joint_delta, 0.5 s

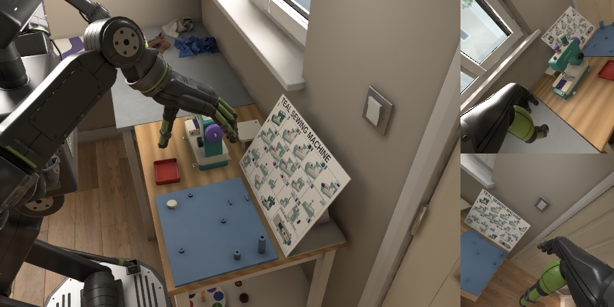R joints 8 118 32 111 -67 82 -146, 359 -335 511, 0 0 -100, 100 0 0, 96, tips 15 -12 123, 21 106 124, 4 106 125, -13 107 122, -28 104 102. L joints 3 136 -55 110 -144 -37 -118, 329 493 257, 16 -7 -98, -89 42 -17, 29, tips 15 -16 124, 15 -77 125, 6 -43 74, -10 -40 66, -21 -39 60. Torso joints 424. Base. Camera 259 -878 930, 22 73 -64, 95 -30 -1

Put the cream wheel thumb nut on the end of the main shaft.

R517453438512562421583500 L500499500500500501499500t500501500i500500500m500500500l500500500 B500500500
